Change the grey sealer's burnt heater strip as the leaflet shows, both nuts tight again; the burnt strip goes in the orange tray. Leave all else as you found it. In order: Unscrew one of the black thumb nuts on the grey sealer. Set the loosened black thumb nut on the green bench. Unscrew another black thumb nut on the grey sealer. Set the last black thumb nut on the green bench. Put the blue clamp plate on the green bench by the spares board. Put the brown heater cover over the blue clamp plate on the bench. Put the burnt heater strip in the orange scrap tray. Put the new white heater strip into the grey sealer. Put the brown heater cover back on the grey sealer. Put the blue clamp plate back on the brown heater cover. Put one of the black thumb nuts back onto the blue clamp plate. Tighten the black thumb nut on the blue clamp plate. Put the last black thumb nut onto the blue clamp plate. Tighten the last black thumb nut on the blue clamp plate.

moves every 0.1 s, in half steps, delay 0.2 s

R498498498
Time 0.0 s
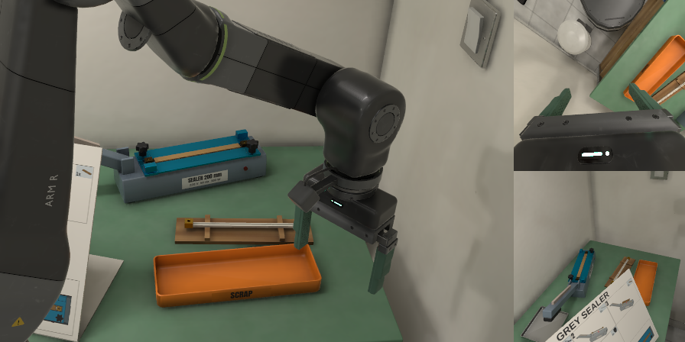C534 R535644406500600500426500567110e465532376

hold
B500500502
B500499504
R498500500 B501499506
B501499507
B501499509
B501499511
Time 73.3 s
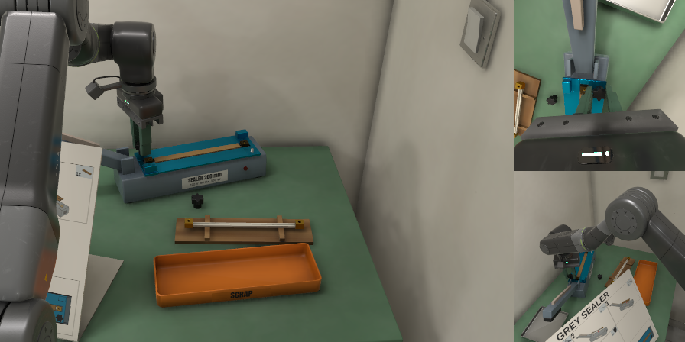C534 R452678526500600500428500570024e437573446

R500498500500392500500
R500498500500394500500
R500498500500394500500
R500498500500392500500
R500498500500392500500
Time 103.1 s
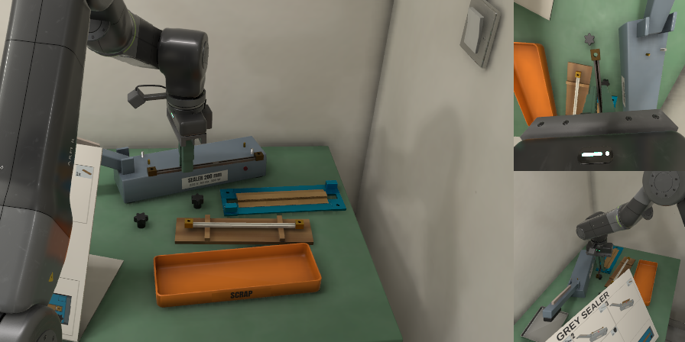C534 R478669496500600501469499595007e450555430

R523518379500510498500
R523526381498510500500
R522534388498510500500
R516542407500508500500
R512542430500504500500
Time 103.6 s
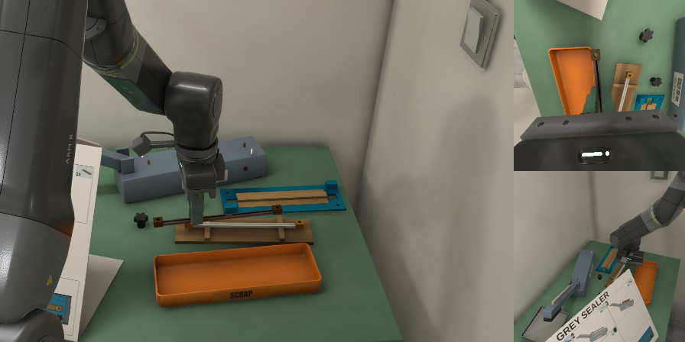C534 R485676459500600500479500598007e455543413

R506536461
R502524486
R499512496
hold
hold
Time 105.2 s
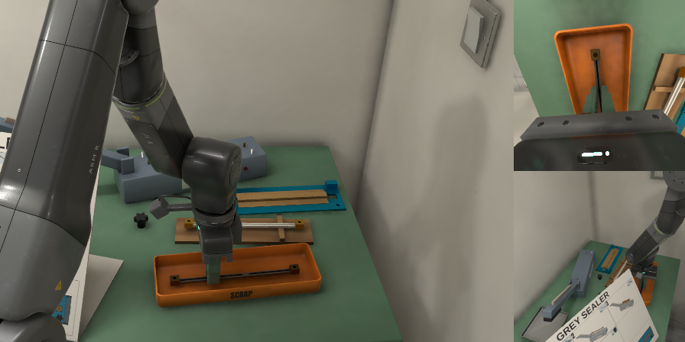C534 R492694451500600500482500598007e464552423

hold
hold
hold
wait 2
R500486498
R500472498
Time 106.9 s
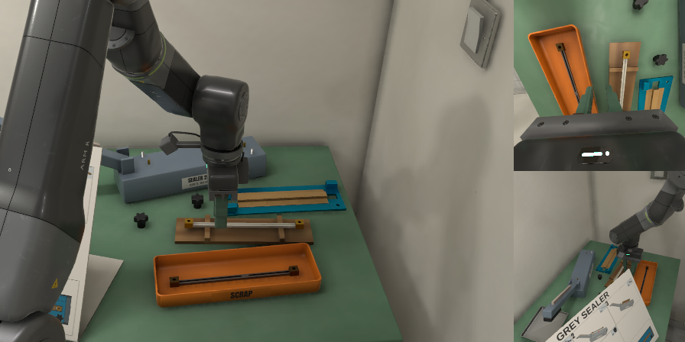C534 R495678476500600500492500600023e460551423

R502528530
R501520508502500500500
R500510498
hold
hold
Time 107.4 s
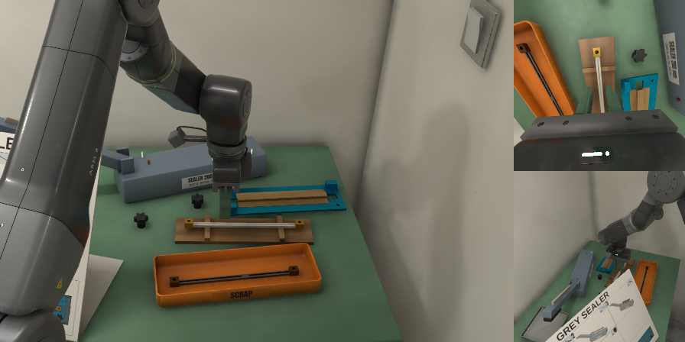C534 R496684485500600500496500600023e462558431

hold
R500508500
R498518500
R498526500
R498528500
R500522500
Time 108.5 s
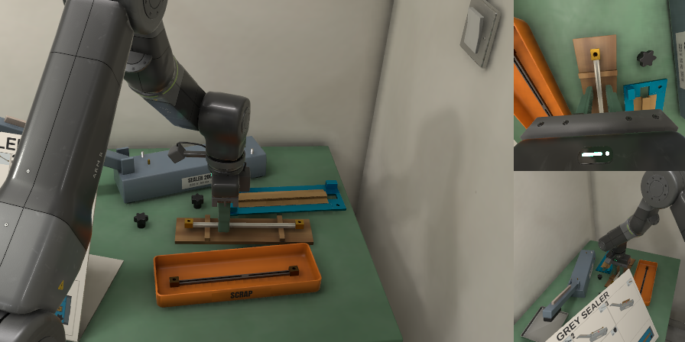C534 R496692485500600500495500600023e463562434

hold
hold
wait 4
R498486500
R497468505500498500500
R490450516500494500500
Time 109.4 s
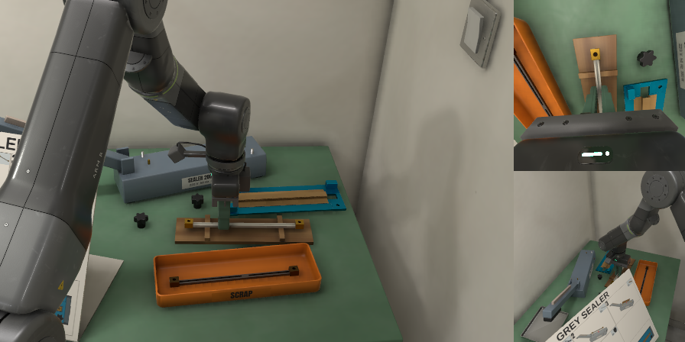C534 R496691485500600500495500600007e463562434

R482436529500490500500
R469428549500484500500
R459432567500478500500
R453446580500476500500
R448462589500476500500
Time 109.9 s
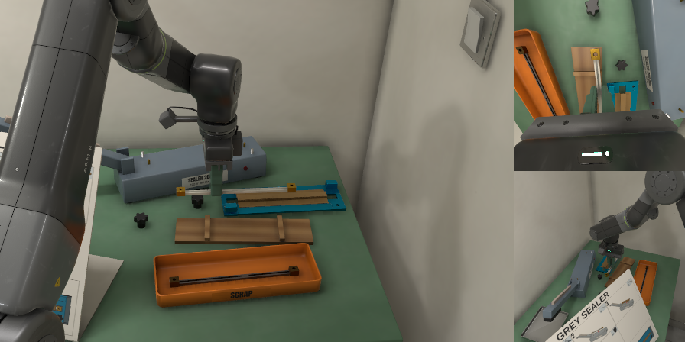C534 R490676494500600500485500599007e458557431

R445482591500476500500
R448502587502478502500
R458518571502484502500
R471528549502490500500
R485526524
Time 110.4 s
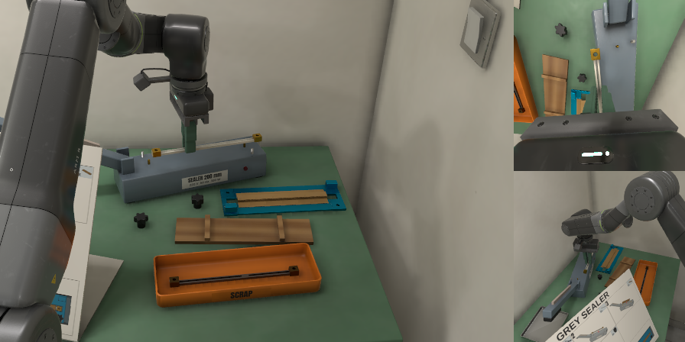C534 R475671520500600500463500593007e449568442

R497518505
R502508498
hold
hold
hold
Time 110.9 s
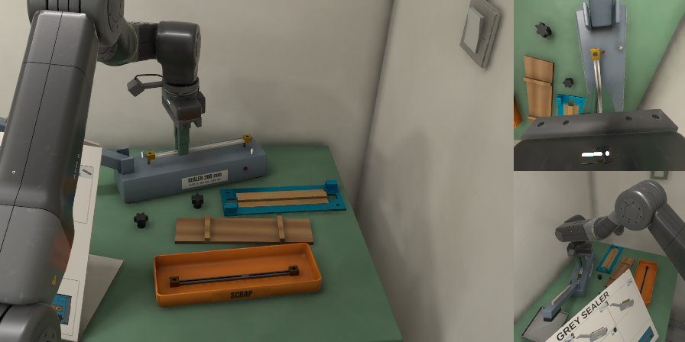C534 R473676523500600500461500592007e448572445

R500500498
R498502502
R497502505
R497502505
R499502504
R499502504
R497502505
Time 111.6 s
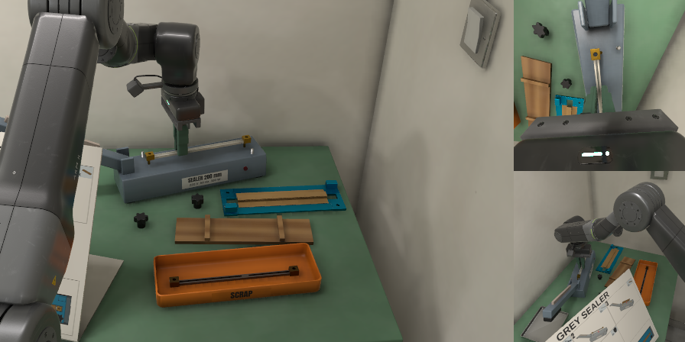C534 R472677524500600500461500592007e448574446

R497502505
R498502502
R500502500
hold
R500500498
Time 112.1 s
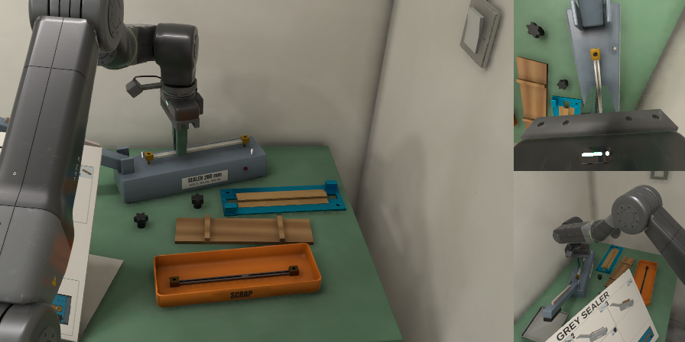C534 R471678526500600500461500592007e447575447

R500500498
R500500498
R500500498
R500500498
R502504498
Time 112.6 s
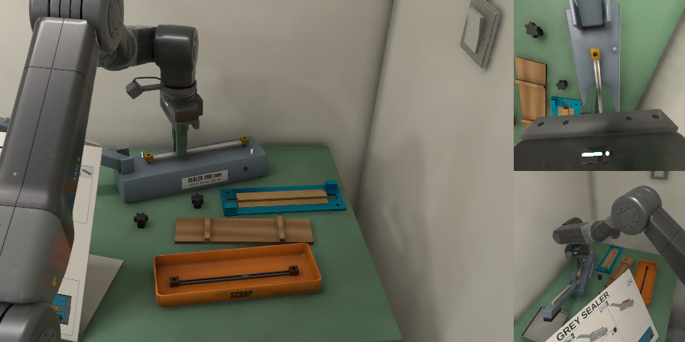C534 R471679526500600500461500592007e447576448

R502506498
R500508498
R500508498
R500506498
hold
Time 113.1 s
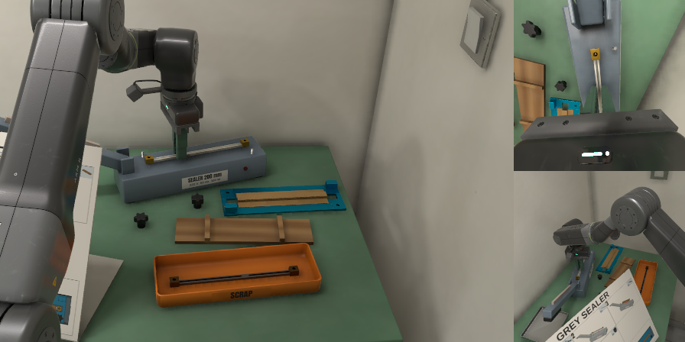C534 R471681526500600500461500592007e447577448

hold
R502500498500500500514
hold
hold
hold
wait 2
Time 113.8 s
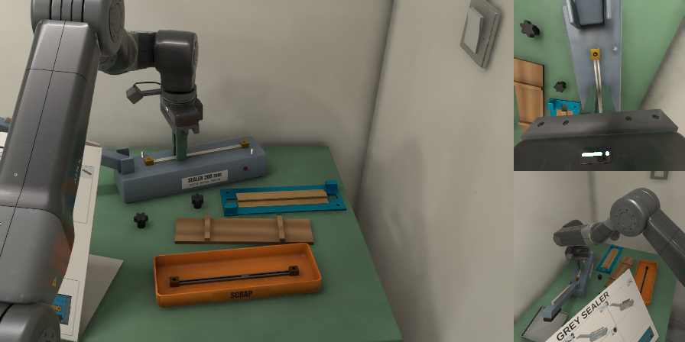C534 R471681526500600500461500592016e447577449

R499490496
R500476498
R509466495500502500506
R525462488
R552464480500506500500
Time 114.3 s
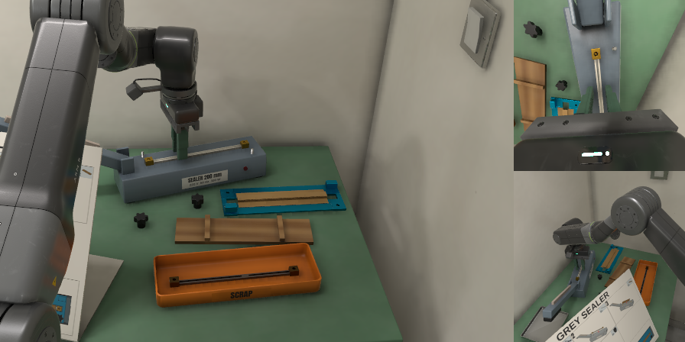C534 R472677526500600500462500592027e448575447

R580466470500512500500
R600478463500518500500
R609498458500520500500
R607518458500520500500
R603536460500518500500
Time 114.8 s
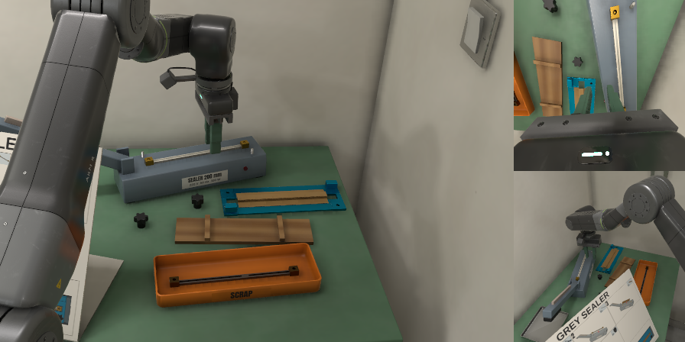C534 R491671520500600500472500596027e456571443

R586550467500516500500
R563556476500512500500
R538548484500506500500
R515532492
R502516498
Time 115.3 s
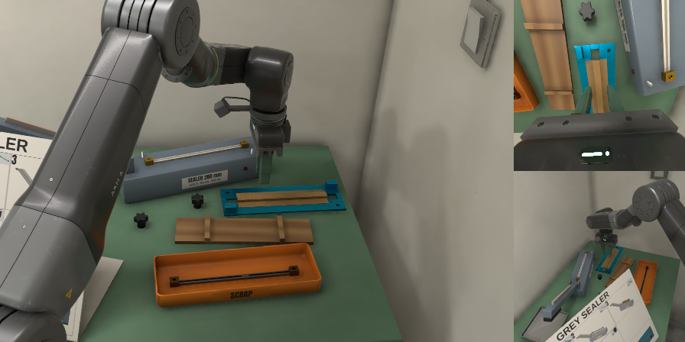C534 R515683512499600500486500599027e471577443

hold
hold
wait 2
R498508498
R498520500
R500526500
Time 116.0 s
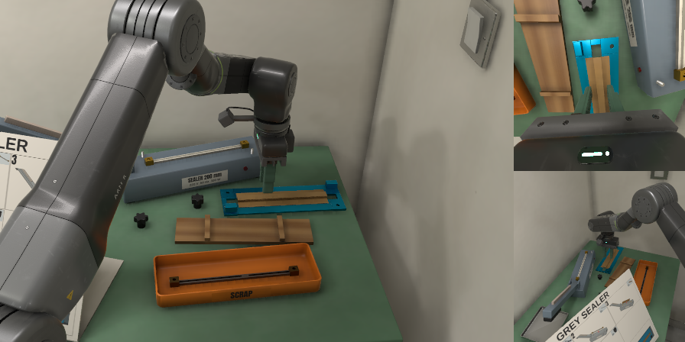C534 R516687511500600500486500599027e473580444

R500526500
R500520498
R498514498
hold
R500502498
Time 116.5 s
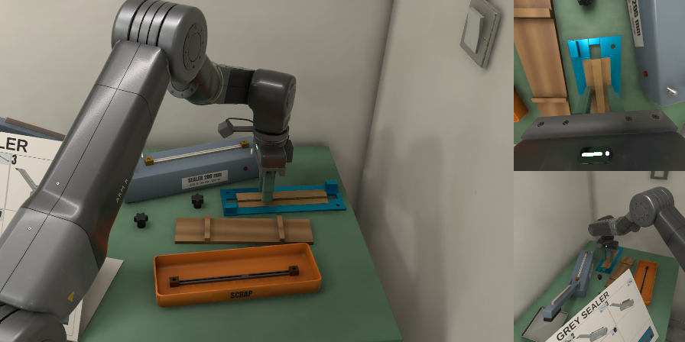C534 R516693511499600500486500599027e473584446

R500498498500500498472
R500498498
hold
hold
hold
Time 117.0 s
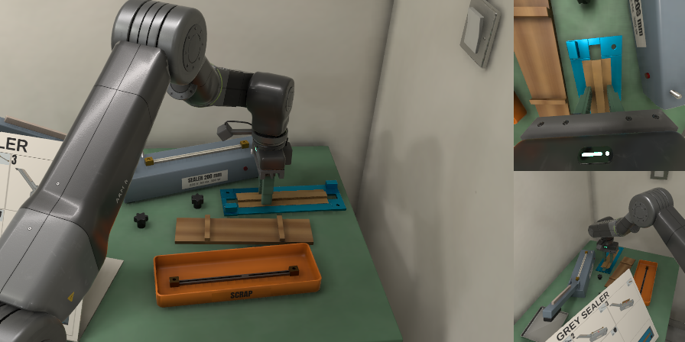C534 R516694511500600500486500599027e473584446

hold
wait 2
R496484501
R490466501500498502500
R475442506500494500500
R460428514500490500500
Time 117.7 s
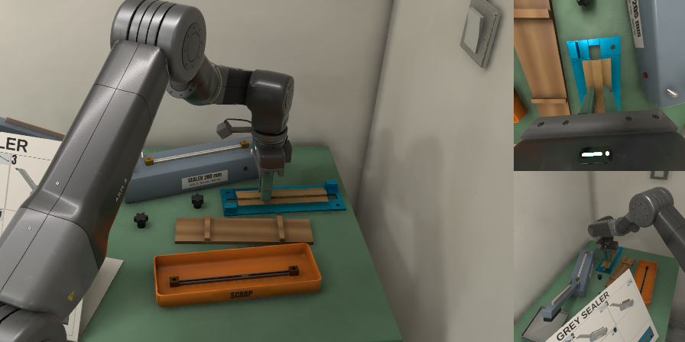C534 R515691512500600500485500599014e472582446

R438424521500488500500
R423430528500486500500
R410444532500484500500
R402460533500482500500
R400480535500484500500
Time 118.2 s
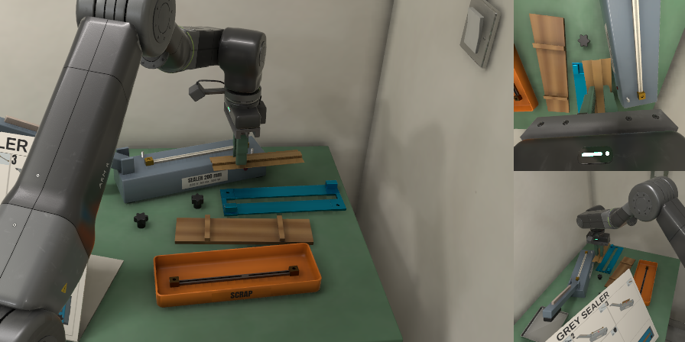C534 R499673517500600500475500597014e464574443

R402498535500486502500
R419516528500490502500
R442526519500494500500
R471526508502496500500
R492518501
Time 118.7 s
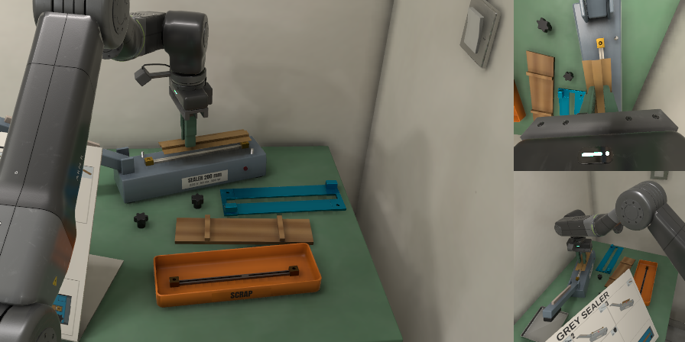C534 R474672526500600499463501593014e450573446

R502508498
R502502498
hold
hold
hold
R500500498
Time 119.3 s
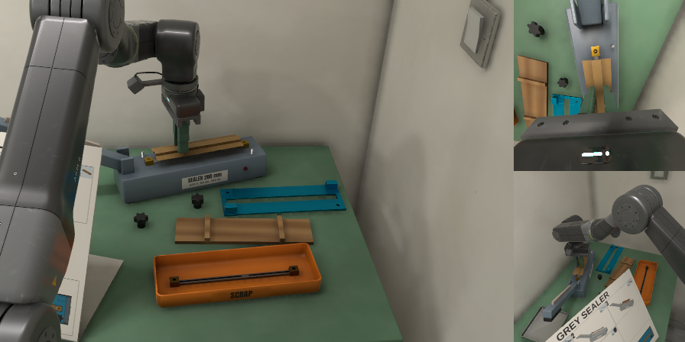C534 R472676527500600500462500592014e448575447

R500504498
R500506498
R502504498
R502506498
R502508498
R500508498
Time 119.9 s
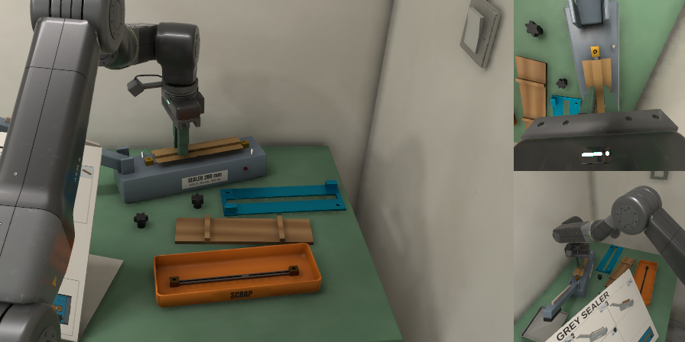C534 R472678527500600500462500592014e448576448

R500508498
R500508498
R500508498
hold
hold
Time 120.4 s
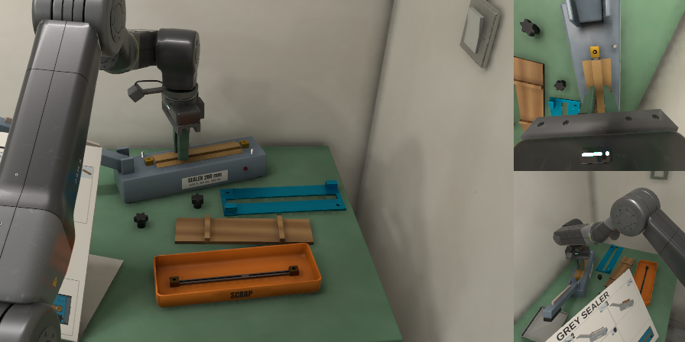C534 R472681527500600500462500592014e448577448

hold
R502500498500500500510
R502500498500500500508
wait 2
R500490498
R500476498
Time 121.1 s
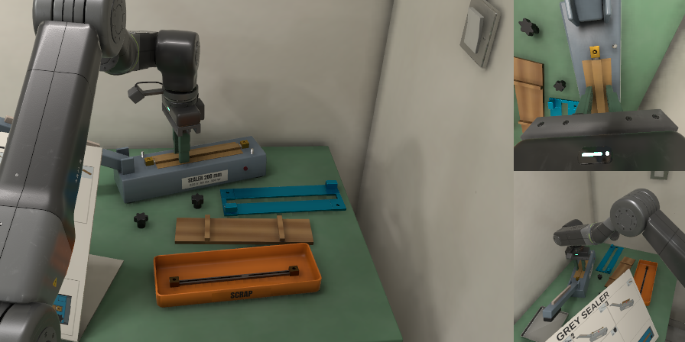C534 R472681527500600500462500592022e448578449

R507464495500500500540
R523454489500502500540
R549452479500506500540
R580458468500512500540
R601474461500516502540
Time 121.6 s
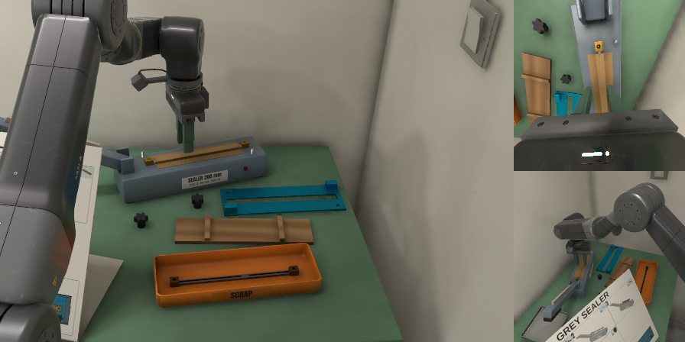C534 R477672525500600500464500593050e450573445

R611498457500518502532
R607524458500520500500
R599550459500518498500
R580564466500516498500
R557568475500512500500
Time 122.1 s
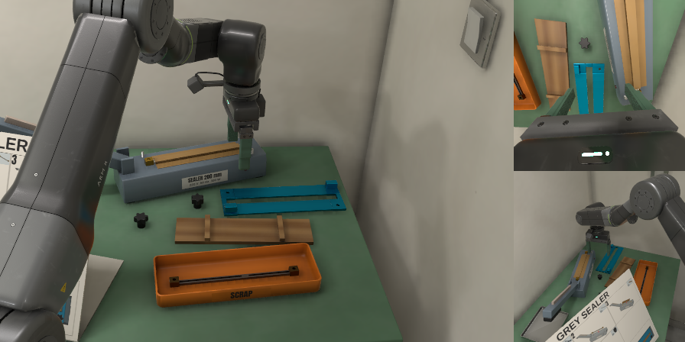C534 R504673515499600500479500598094e463572442

R532558485500506500500
R511538494
R502518498
hold
R498500498
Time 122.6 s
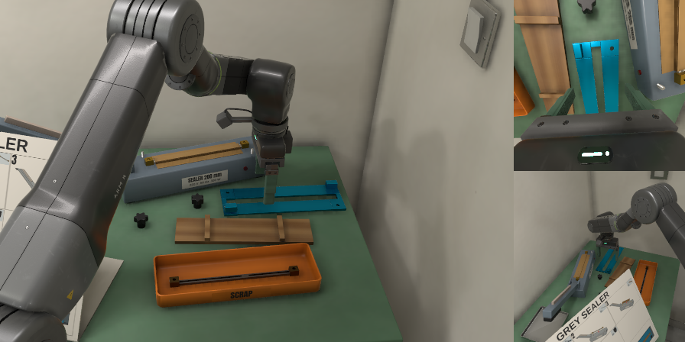C534 R515688511500600500486500599094e472580445

hold
hold
hold
R500508498
R500518498500502500500
R500526498
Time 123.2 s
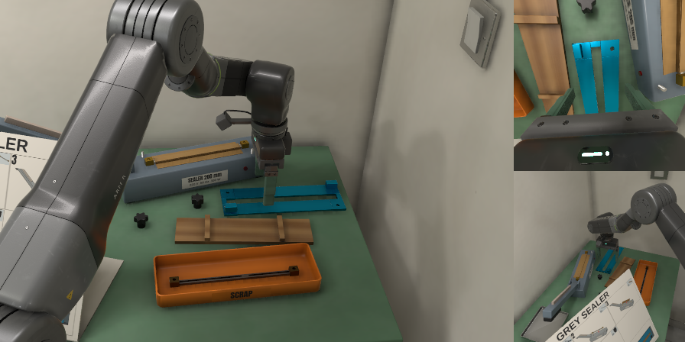C534 R515689511500600500486500599094e472581445

R500526498
R500520498
R500514498
hold
hold
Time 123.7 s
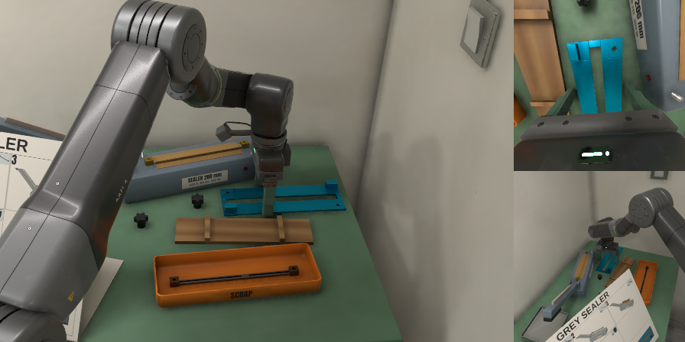C534 R515695511500600500486500599094e473584446

R500498498502500500460
R500500498500500500460
R500498498500500500460
R498498500
R498498498500500500460
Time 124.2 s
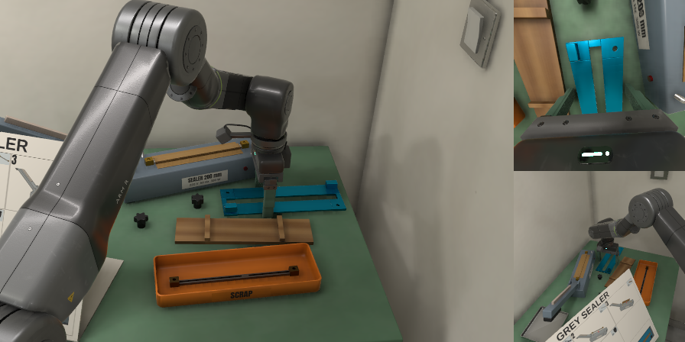C534 R515696511500600500486500599085e473585447

R500498498500500500490
R500498498500500500490
R500498498500500500490
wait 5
R493482495
R486462490500498500500
R473434484502494498500
R461414480500492498500
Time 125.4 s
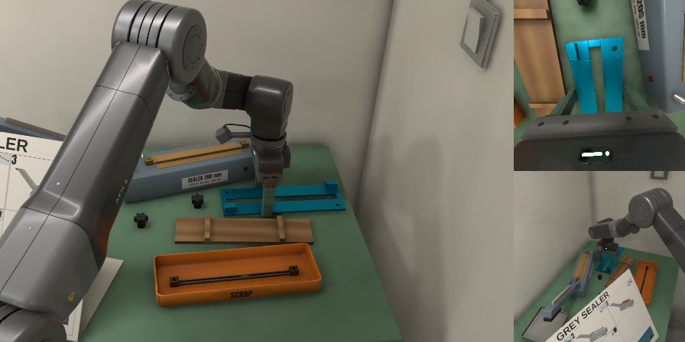C534 R515695511499600500486500599085e473584446

R449404481500490500500
R438406489500488500500
R423414499500488500500
R411428511498486500500
R405452526498486500500
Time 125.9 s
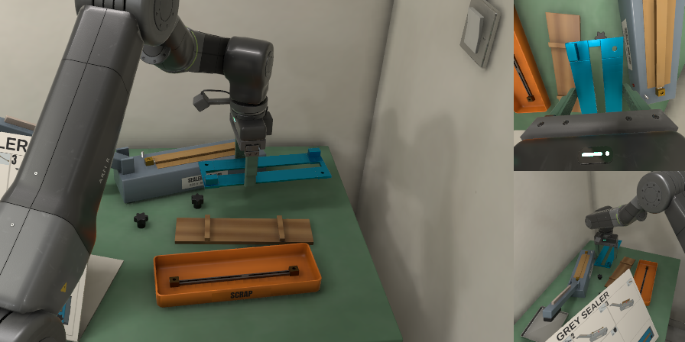C534 R501670507500600501477499597085e461563435

R405480544500488500500
R416514561502488500500
R433542567500488500500
R458552561500492500500
R478548546502496500500
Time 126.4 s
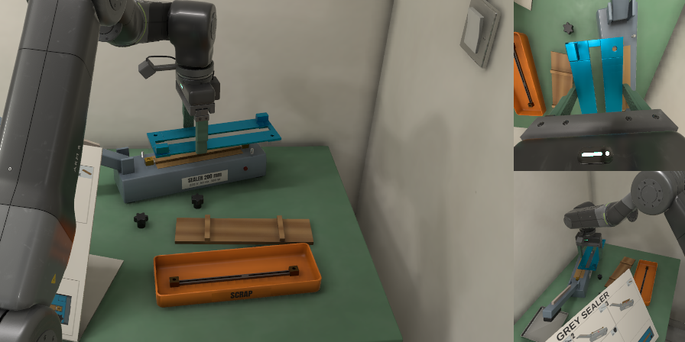C534 R478664516500600500466500594085e450563438

R493536523
R499522506
R502508498
hold
hold
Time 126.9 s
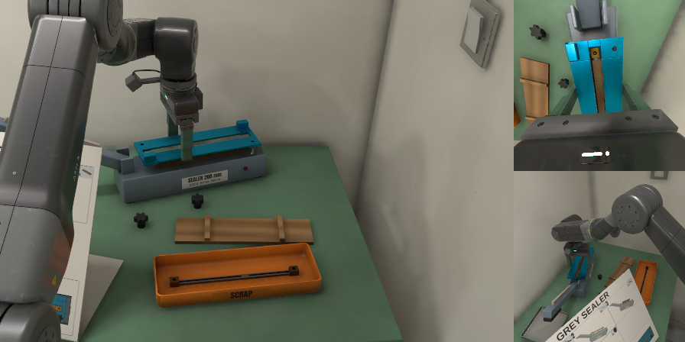C534 R471676527500600500462500593085e447575447

hold
R500500498
R500502498500498500500
R500504498
R502504498
R502504498
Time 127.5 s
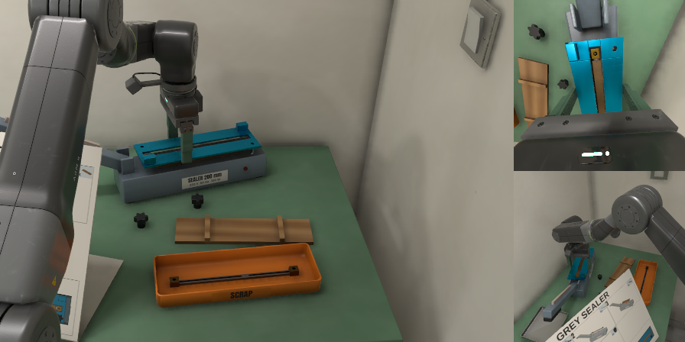C534 R471677526500600500462500592085e447575447

hold
hold
R500498498
R500500498
hold
R502500498
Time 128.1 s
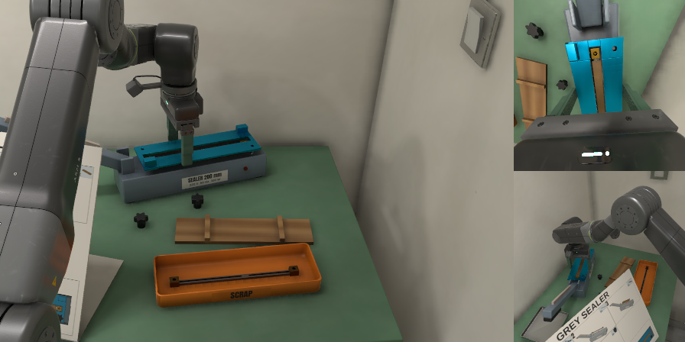C534 R471678526500600500462500592085e447576448

hold
R500500498
R500502498
R500504498
R502506498
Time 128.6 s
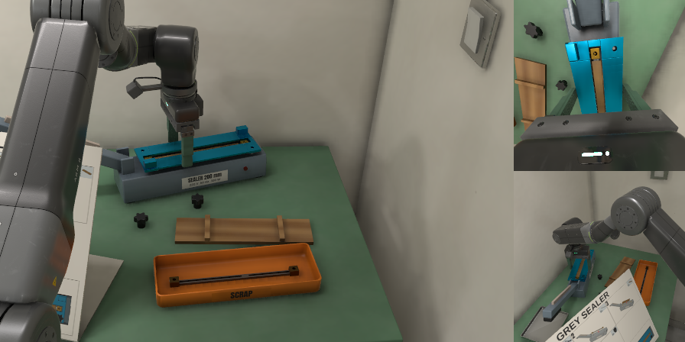C534 R471679526500600500462500592085e447577448

R502506498
R502504498
R500502498
hold
hold
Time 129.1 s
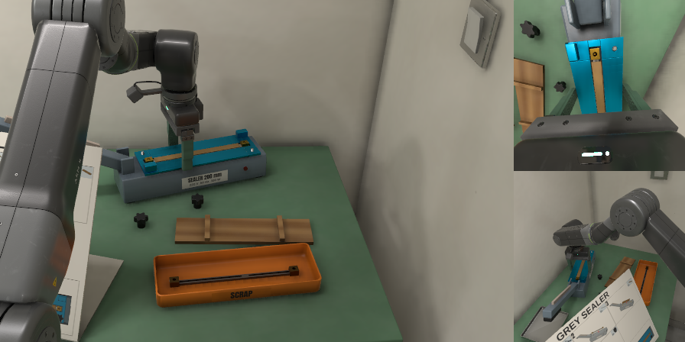C534 R471681526500600500462500592085e448577449

hold
R500500498500500500510
hold
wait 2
R501496496
R501484496
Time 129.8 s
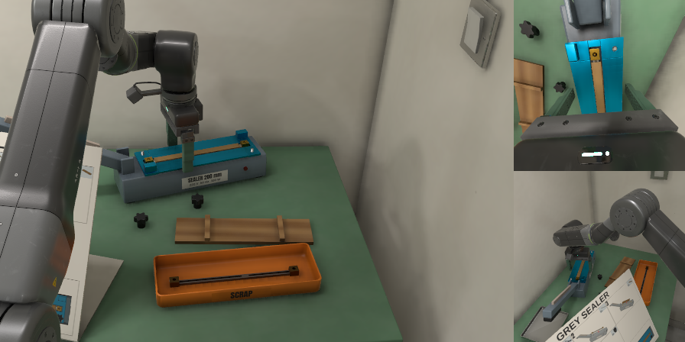C534 R471682527500600500462500592095e447578449

R501470496500496500460
R506462487500478500460
R511460476500456500460
R518468461500428500500
R525478450500404500500
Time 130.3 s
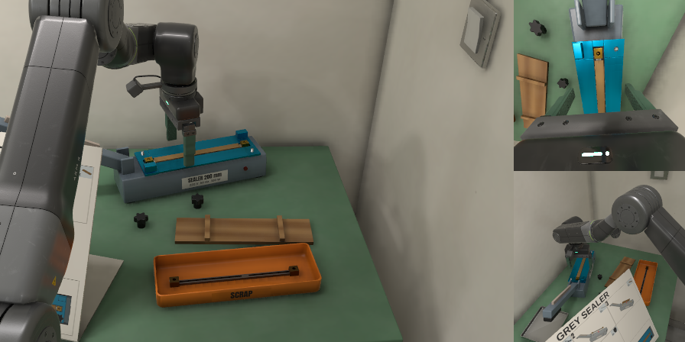C534 R472676525500600500455500589095e448574447

R527494448500394500460
R523508448500390500479
R521524452500388500500
R520534457500390500500
R517544463500404500500
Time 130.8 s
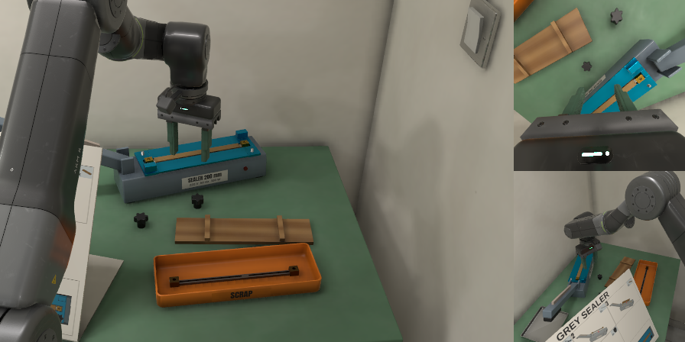C534 R478673512500600501400500510040e451564438

R512546472500424500500
R506538485500458500500
R501524496500486498500
R500510498
hold
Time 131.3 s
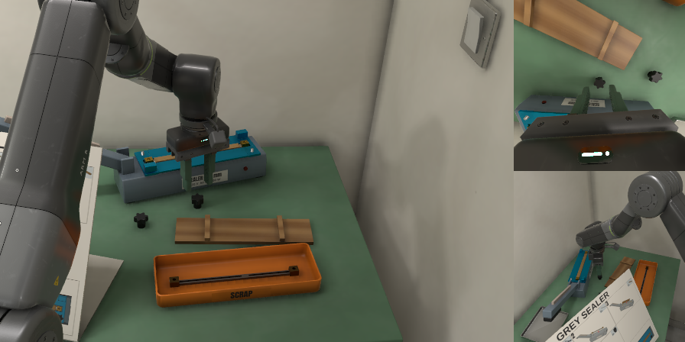C534 R482685505500600500416500445036e454566440

hold
R502510498
R501522496
R499530496
R500530498
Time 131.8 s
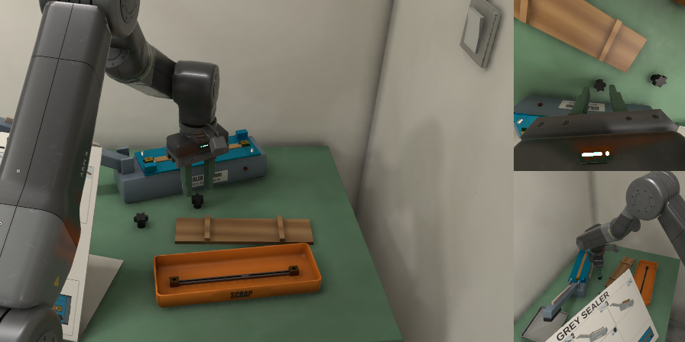C534 R482687505500600500417500445036e454567441

R500524498
R500516498
R500508498
hold
hold
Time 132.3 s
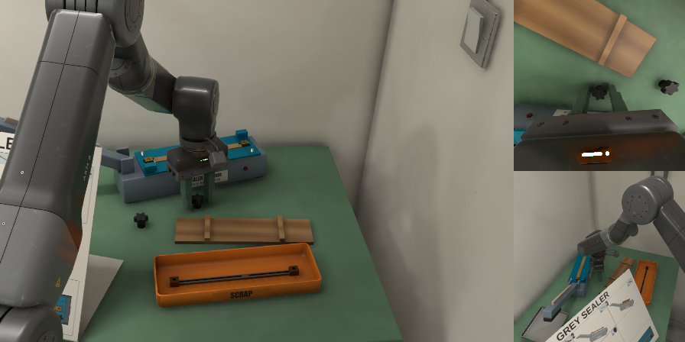C534 R482694505500600500417500445036e454571444

R500498498500500500464
hold
hold
hold
hold
hold
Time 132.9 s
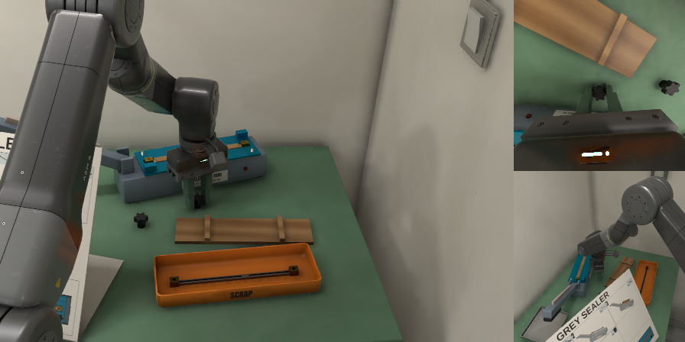C534 R482695505500600500417500445024e454571444

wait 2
R504482501500490502500
R509462507500478502500
R516438516500454500500
R524422525500428500500
R533420533500412500500
R540426541500402500500
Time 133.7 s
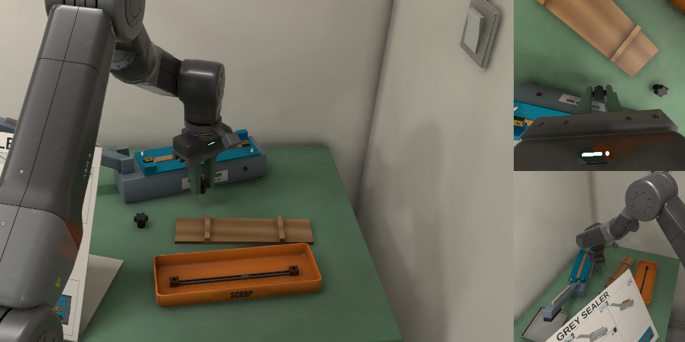C534 R485682509500600500441500419024e456568441

R547438548500396500500
R552450553502396500500
R562464562502398500500
R567478567502402500500
R557500558500424500500
